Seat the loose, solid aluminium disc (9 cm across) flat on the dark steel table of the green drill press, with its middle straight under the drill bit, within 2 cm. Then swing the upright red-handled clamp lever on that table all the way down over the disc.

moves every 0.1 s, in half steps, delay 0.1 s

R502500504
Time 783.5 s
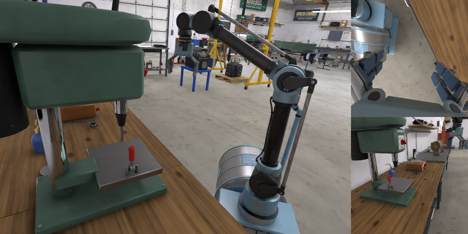C523 R508556527499600501403499526120

R496502502498502501500
R493508499495506504500
R485516496491512508500
R478524494485516511500
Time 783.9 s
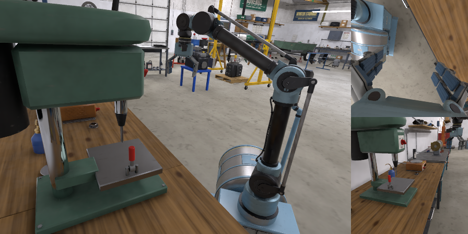C523 R507558526497600498405497530120

R471532493481520512500
R468536492480522515500
R467536488479524518500
R465536489479526518500
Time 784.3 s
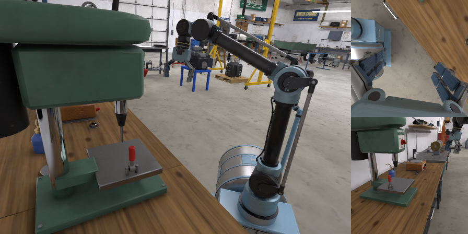C523 R501564524487598488410494543120

R465536489479526516500
R465538489479526516500
R465538489479524518500
R466538491479524518500
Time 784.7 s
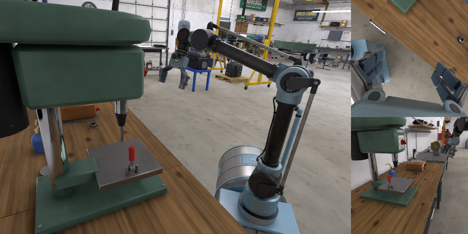C523 R494572521473593477420492560120

R466538491479526518500
R466536491479526518500
R465536489479526518500
R463536490479524518500
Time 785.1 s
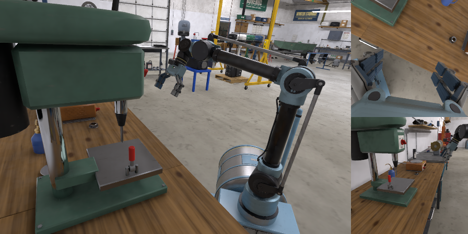C523 R487580519457585470433492574120

R467536490479524518500
R468534492480522515500
R473530492484520514500
R476524495486516513500
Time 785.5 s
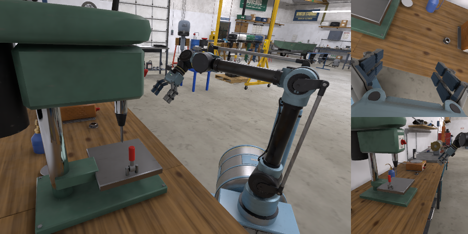C523 R480587516443575467447497585120

R485518496489512509500
R488512499493510505500
R494506501497506503500
hold
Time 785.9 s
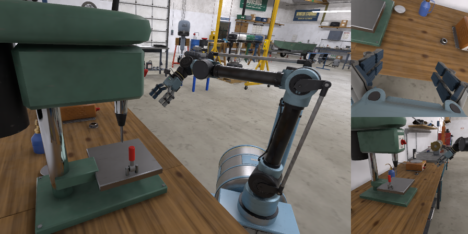C523 R476591515436570468455500589120

hold
R501500502
hold
hold
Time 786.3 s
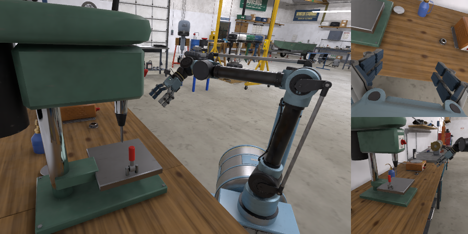C523 R476591515436569468455500589120

hold
R500498504
hold
hold
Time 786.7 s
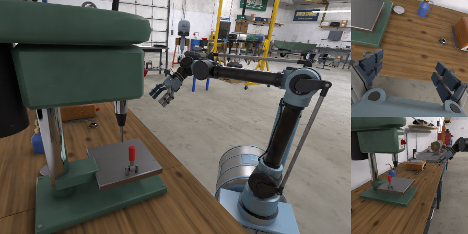C523 R476591515436569468455500589120

hold
R489504494500494500500
R475508483498488501500
R453516468498478501500
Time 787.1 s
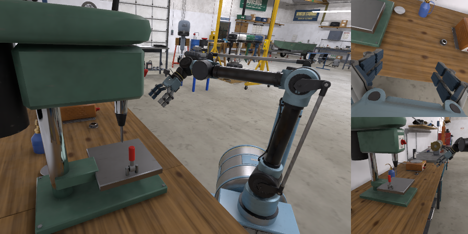C523 R474592514437569465452500588120

R440520457498470501500
R427524447498464501500
R422524442496462502500
R418524442496460502500
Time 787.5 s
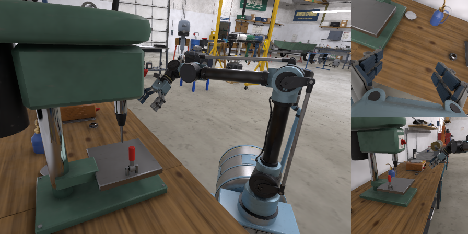C523 R460596503446568451433500574120

R418524442496460502500
R418524442496460502500
R420526441496460502500
R419528439496460502500
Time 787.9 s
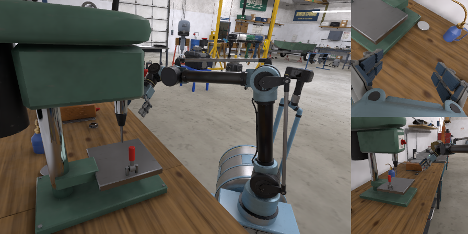C523 R445601492460567438417501555120

R419526439496460502500
R419526439496460502500
R422528440495460502500
R423530440495462502500
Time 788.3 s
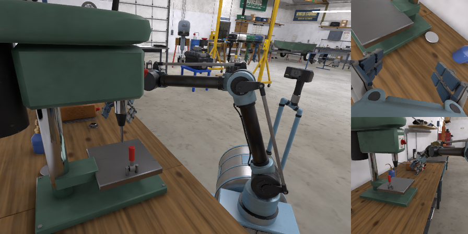C523 R427607478481566427403501526120

R423530440496464502500
R422530436498472501500
R419532435498480501500
R420534432
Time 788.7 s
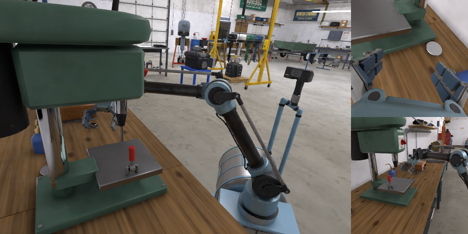C523 R413613466495565424400501507120

R420534432
R424534431
R430534435
R442532442
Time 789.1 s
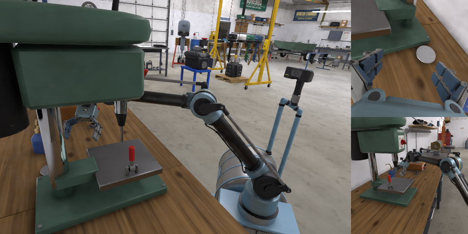C523 R397620452498565424400501503120

R454526455
R468518468
R480512478
hold
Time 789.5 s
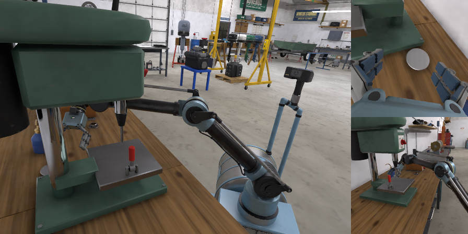C523 R388626442497564424400501504120

R497500499
hold
hold
R495504493
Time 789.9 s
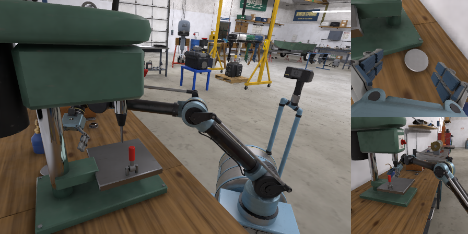C523 R387626441497564423400500504120

R486510482500498500500
R477520467500496500500
R473524457498496501500
R474528457498496501500
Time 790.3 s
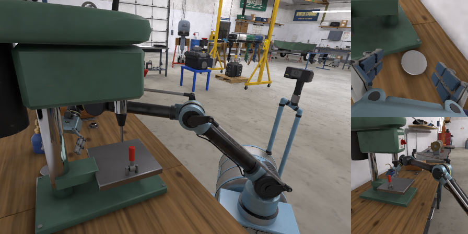C523 R384629437498564424400500503120

R479526463500496500500
R486526473
R492524477
R495522485
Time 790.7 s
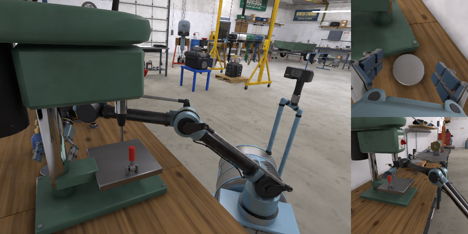C523 R380635428500564423400500500120

R498518490
R499510498
R501502502
hold
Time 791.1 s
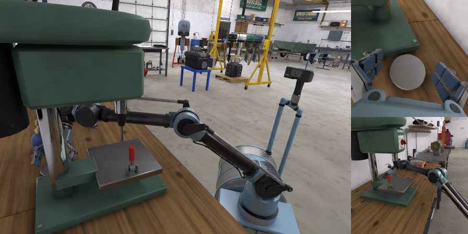C523 R380638427500564423400500500120

R501498502500500500460
R501498502500500500460
R501498502500500500460
R501498502500500500463
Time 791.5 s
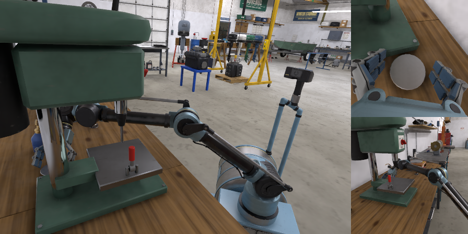C523 R380638427500564423400500500102

hold
hold
hold
hold
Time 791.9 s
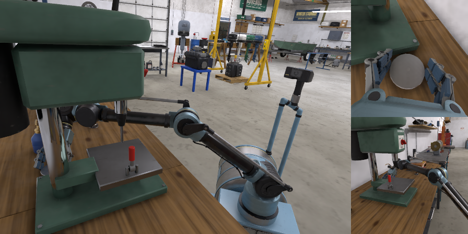C523 R380638427500564423400500500089

R507486510500506500500
R514472522500510500500
R525454537499518503500
R532444547501522502500
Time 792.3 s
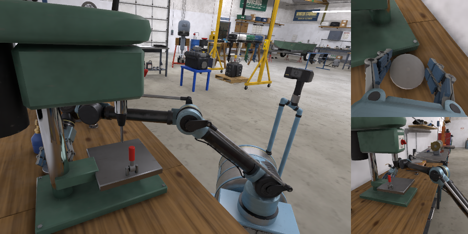C523 R382634430494564423400500507089

R543434553500526500500
R548436555500528500500
R557432560500530500500
R563430564500532500500
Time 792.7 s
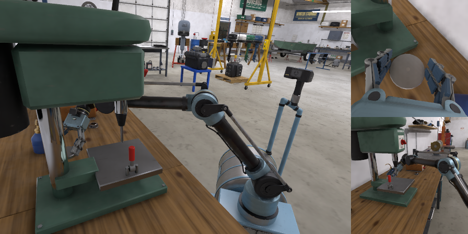C523 R392621441479564426404500527089

R568430566500534500500
R573432562500534500500
R580436557500534500500
R587440549499534498500
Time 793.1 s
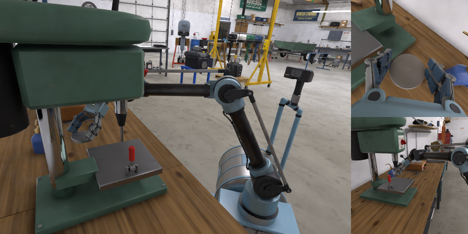C523 R404609452464564432411500546089

R596450539501534497500
R602458528502532499500
R607468510500532500500
R612478497500534500500
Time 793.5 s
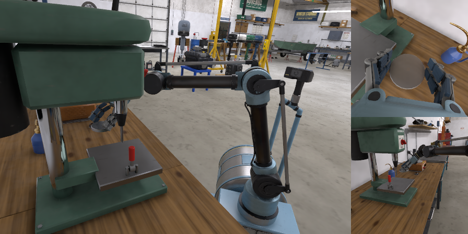C523 R424600459449564442425500566089

R613488483500534500500
R611496473502534499500
R608500462499530498500
R604502454499524498500
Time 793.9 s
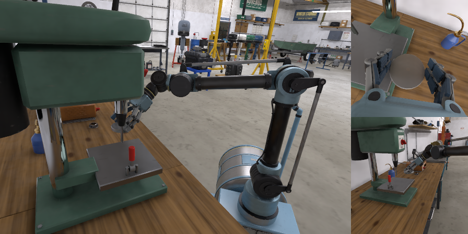C523 R449598454436564458445500584089

R595504448500514500500
R586504443
R570504445
R553504453
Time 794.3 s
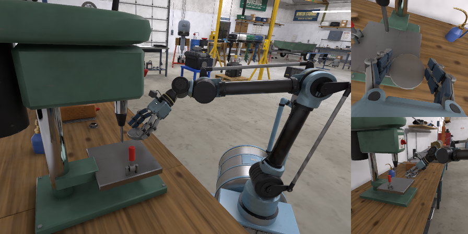C523 R467600442433564463451499587089

R533504466
R521502478
R510500489
hold
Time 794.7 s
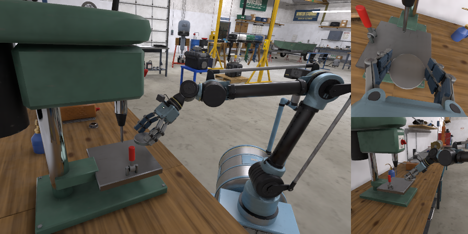C523 R472600436433564462451500587089

hold
hold
hold
R492500492
R484502479
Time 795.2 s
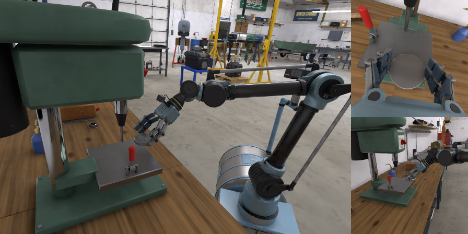C523 R472600436433564462451500587089

R472506460499500498500
R463508451
R455510448
R456510454500498500500
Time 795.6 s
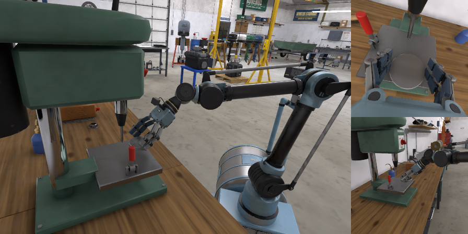C523 R466602429433564462451500587089

R455510463
R457510471
R465512480
R475512489
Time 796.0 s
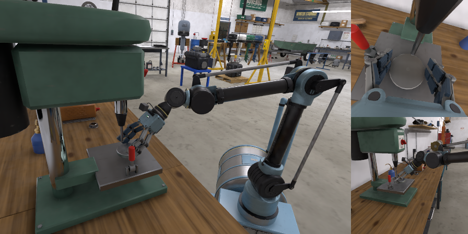C523 R457605420434564462450500587089

R487512495
R492512497
R498512501
R499512503
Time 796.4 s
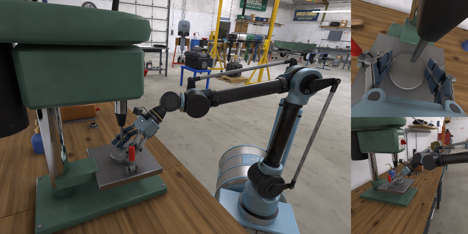C523 R453608417434564462450500587089

hold
hold
R501498502
hold
hold
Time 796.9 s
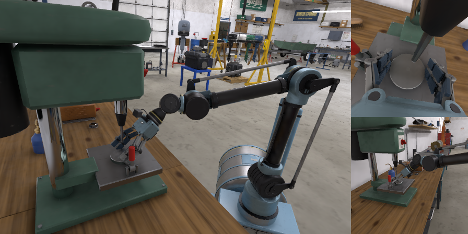C523 R453609417434564462450500587089

hold
R500498504500500500519
hold
hold
hold
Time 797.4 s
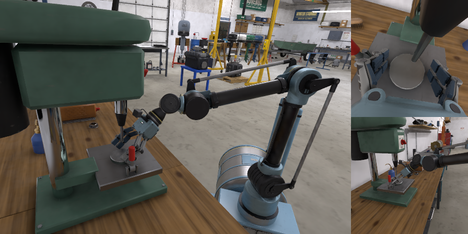C523 R453609417434564462450500587108

hold
R508492508
R519484514500500500495
R540468522
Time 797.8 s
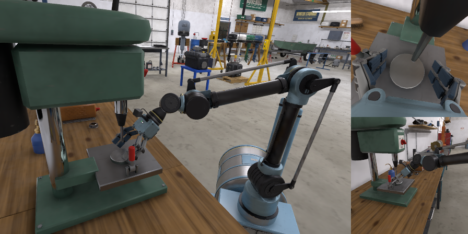C523 R454608418434564462450500587108

R556456523499500498460
R574448515499500498462
R585448500500500500460
R583456470500500500460
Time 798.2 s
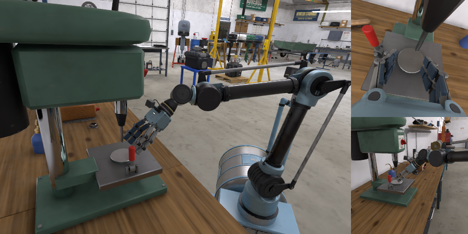C523 R466600421434565462450500587055

R573466442500500500460
R555476421500500500460
R545482417500500500482
R526488425
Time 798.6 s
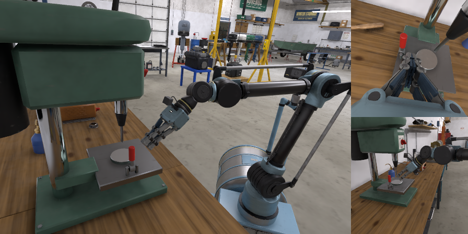C523 R481593406434565463451500587000

R516492436498498501500
R508496453
R503498468
R500498485
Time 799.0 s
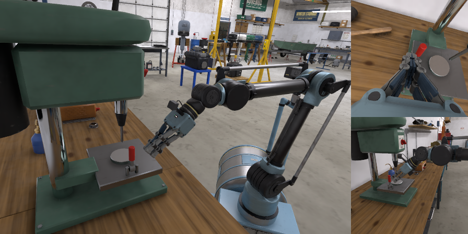C523 R483592395434565462450500587000

hold
hold
hold
hold
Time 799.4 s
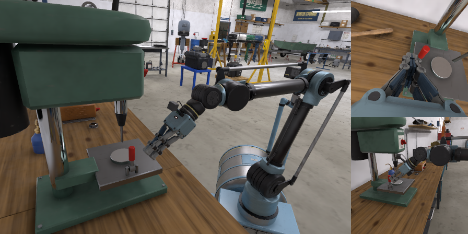C523 R483592394434564462450500587000

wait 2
R498496505
hold
R500498504
hold
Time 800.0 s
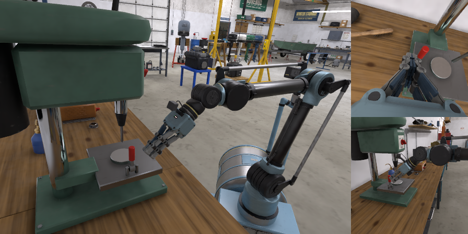C523 R483592394434564462450500587000

hold
R489496496
R476494484
R459494472
R451492467
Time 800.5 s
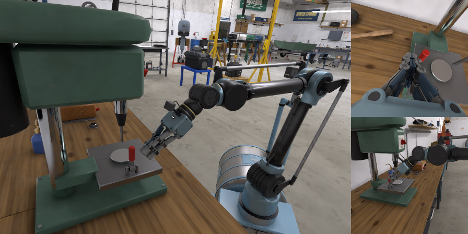C523 R480591392434565462450500587000

R449490483
R455488507
R463490531
R470492541
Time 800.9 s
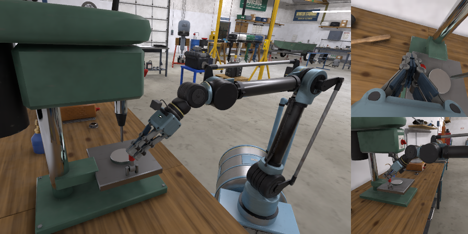C523 R470590389434565462450500587000

R473498549
R472504551
R473512549
R474518546
